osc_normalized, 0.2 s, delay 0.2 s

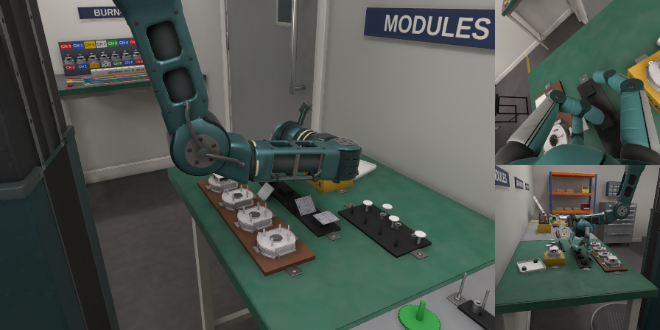R 328 249 82, -14 81 -56, 53 -42 -74, 52, tips 0 29 105, 32 18 153, -32 18 152. Base. Camera 133 -533 429, 15 90 -42, 98 -17 -2

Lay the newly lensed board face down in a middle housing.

[-0.002, -0.018, -0.001, -0.081, -0.506, 0.140, 0.30, 0.000, 0.000, 0.000, 0.000, 0.000, 0.000, 0.000, 0.000, 0.000, 0.000, 0.000, 0.000]
